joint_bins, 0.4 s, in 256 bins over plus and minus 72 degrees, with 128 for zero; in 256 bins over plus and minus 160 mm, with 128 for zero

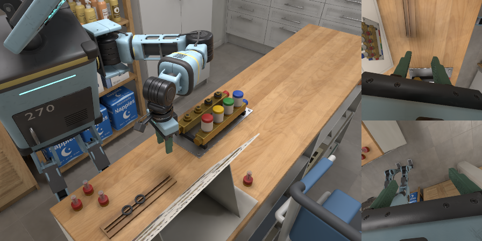R joints 39 132 6 117 -42 92 -157, 307 -394 345, 0 0 -100, 0 -100 0, 110. L joints 118 51 -90 117 -85 92 -28, 437 225 119, -1 0 -100, -100 6 1, 43. Torso joints 441. Base. Camera 989 -93 763, -62 43 -65, 59 80 -3

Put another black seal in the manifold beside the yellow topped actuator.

128 128 128 128 128 128 128 255 124 100 127 107 124 125 136 101 128 128 128 128
